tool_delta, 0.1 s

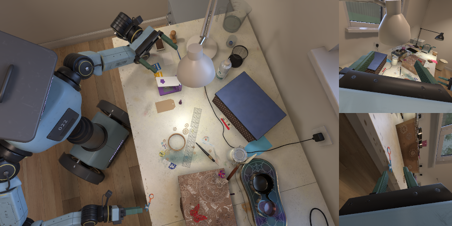R -138 1071 -154, 95 31 6, 31 -95 1, 42. L -18 725 415, 77 7 -64, -64 7 -76, 110. Camera 1099, 0 96 27, 100 0 0

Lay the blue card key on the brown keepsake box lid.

R500490504490501500499 L500500500
